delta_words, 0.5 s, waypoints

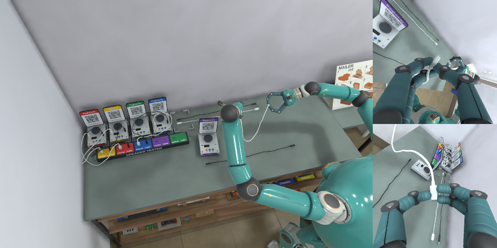R 431 1094 932, -88 47 -7, -38 -59 72, 8, tips 0 -15 129, 12 11 131, -12 11 131. L 234 966 790, 31 71 63, 55 -68 49, 0, tips 0 5 143, 12 -11 147, -12 0 141. Base. Camera 1388, -1 80 59, 100 1 0

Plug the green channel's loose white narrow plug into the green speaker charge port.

R right 22 up 9 away 4 tipaway 7 ccw 2 tipright 5 close 8t500504497i500496499m500496499 L left 19 down 65 near 27 tipnear 6 cw 5 tipright 6 open 1t500475483i500527486m500511494 B500500500
